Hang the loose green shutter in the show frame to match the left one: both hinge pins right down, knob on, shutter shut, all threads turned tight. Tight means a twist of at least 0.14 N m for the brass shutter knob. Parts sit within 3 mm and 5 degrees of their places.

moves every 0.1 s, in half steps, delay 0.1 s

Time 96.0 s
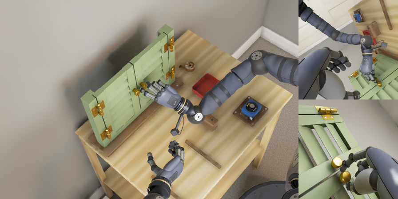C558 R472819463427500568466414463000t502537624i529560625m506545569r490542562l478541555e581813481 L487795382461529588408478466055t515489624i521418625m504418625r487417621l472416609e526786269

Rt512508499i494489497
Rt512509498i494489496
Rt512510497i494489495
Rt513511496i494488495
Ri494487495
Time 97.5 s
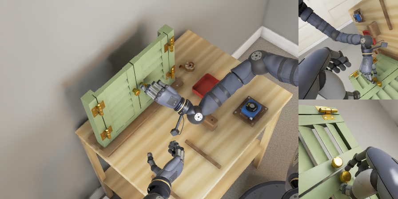C558 R472819463427500568466414463015t510527624i521570626m506545569r490542562l478541555e581813481 L487795382461529588408478466055t515489624i521418625m504418625r487417621l472416609e526786269

Rt493508499i507492499
Rt503511499i499489498
Rt510514499i494486497
Rt511514498i493486496
Rt512509499i494489497
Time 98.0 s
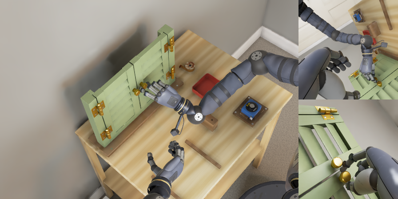C558 R472819463427500568466414463001t502537624i529560625m506545569r490542562l478541555e581813481 L487795382461529588408478466055t515489624i521418625m504418625r487417621l472416609e526786269

Rt512509498
Rt513509497i494489495
Rt513510496i493489495
Rt513511496
Rt513513495i494487495
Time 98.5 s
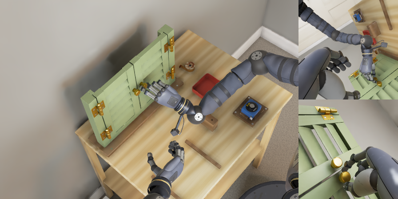C558 R472819463426500568466414463006t506534624i523563625m506545569r490542562l478541555e581813481 L487795382461529588408478466055t515489624i521418625m504418625r487417621l472416609e526786269

Rt512514495i495486495
Rt511515495
hold
Rt502498500i499503500
Rt500495499i499505500
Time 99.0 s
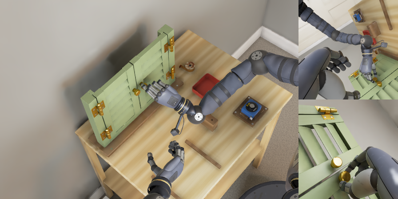C558 R473819463427500568466414463009t516531624i515565625m506545569r490542562l478541555e581813481 L487795382461529588408478466055t515489624i521418625m504418625r487417621l472416609e526786269

Rt498495500i501505500
Rt493498500i506502500
Rt487502500i512498500
Rt485507500i514494500
Rt490508500i510492500
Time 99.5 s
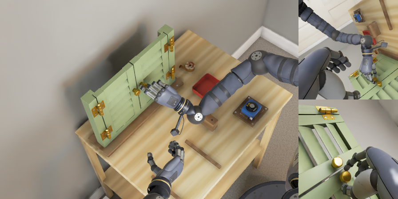C558 R472819463427500568466414463014t506528624i524569625m506545569r490542562l478541555e581813481 L487795382461529588408478466055t515489624i521418625m504418625r487417621l472416609e526786269

Rt499510500i502490499
Rt508513498i495487497
Rt512515497i493485495
Rt513509499i494489497
Rt512508498i494489496
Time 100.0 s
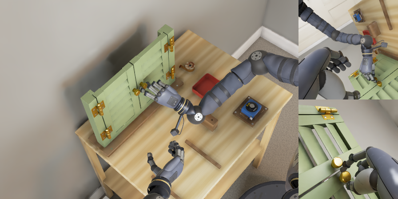C558 R472819463427500568466414463000t502538624i528560625m506545569r490542562l478541555e581813481 L487795382461529588408478466055t515489624i521418625m504418625r487417621l472416609e526786269

Rt513509498i494489496
Rt513510497i494489495
Rt513512496i494488495
Rt513513495i494488495
Rt512514495i494486495
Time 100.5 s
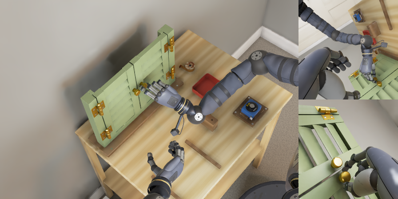C558 R472819463427500568466414463006t508533624i523564625m506545569r490542562l478541555e581813481 L487795382461529588408478466055t515489624i521418625m504418625r487417621l472416609e526786269

Rt511515495
Ri498485495
Rt503499499i498501500
Rt501496499i498504500
Rt500495499i499505500
